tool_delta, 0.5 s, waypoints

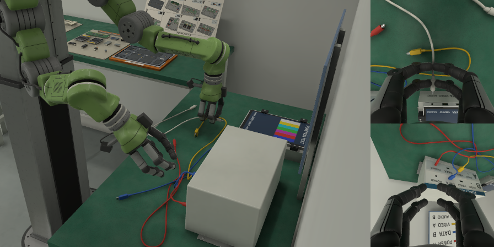R -27 578 730, 67 74 -2, 3 0 100, 19, tips 18 -18 146, 18 17 146, -18 18 147, -18 -18 146. L 111 718 1159, 1 100 0, 41 0 91, 0, tips 18 6 132, 18 -6 131, -18 -8 130, -18 12 130. Base. Camera 769, 2 54 84, 100 -3 0

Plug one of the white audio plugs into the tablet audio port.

R500500500500500500501t500500500i500500500m500500500r500500500 L462500511500499500500t500479482i500529474m500527477r500472478 B500500500
